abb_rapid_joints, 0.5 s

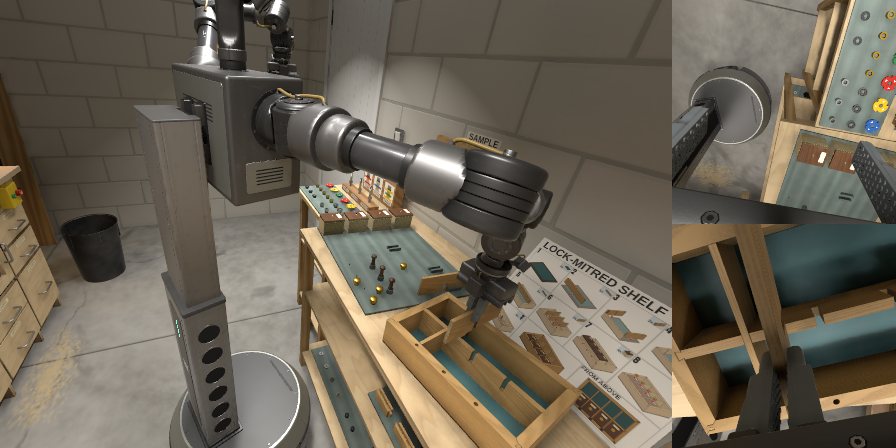R joints 95 88 -113 102 -72 -3 -67, 333 -606 1027, 0 0 -100, -16 -99 0, 7. L joints 157 46 -138 111 -83 41 -150, 423 402 1372, 0 0 -100, 94 -33 0, 110. Torso joints 908. Base. Camera -287 -786 1519, 59 66 -47, 77 -64 8
T_ROB_R: MoveAbsJ [95.5,88.2,-113.4,102.4,-72.2,-3.4,-67.0], vmax, fine, tool0;
T_ROB_R: g_MoveTo 7.0;
T_ROB_L: MoveAbsJ [156.7,45.5,-137.9,111.1,-82.9,41.0,-150.4], vmax, fine, tool0;
T_ROB_L: g_MoveTo 110.0;
Set_torso [907.5];
Set_base [0.0,0.0,0.0];

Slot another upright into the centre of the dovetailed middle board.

T_ROB_R: MoveAbsJ [92.2,92.0,-115.0,98.3,-67.3,-3.1,-76.7], vmax, fine, tool0;
T_ROB_R: g_MoveTo 0.0;
T_ROB_L: MoveAbsJ [156.8,45.6,-137.9,111.2,-82.9,40.9,-150.4], vmax, fine, tool0;
